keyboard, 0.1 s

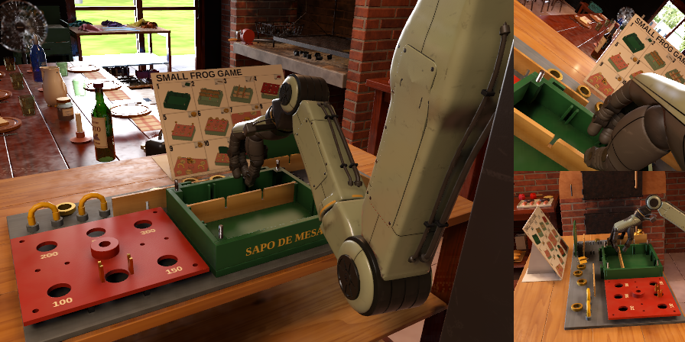R -12 399 911, -9 99 13, -51 -16 84, 15, tips 19 39 149, 30 73 150, 8 74 150, -13 49 79. Base. Camera 522, 1 39 92, 100 -3 0

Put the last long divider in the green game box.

> d4 r16 w9 x1
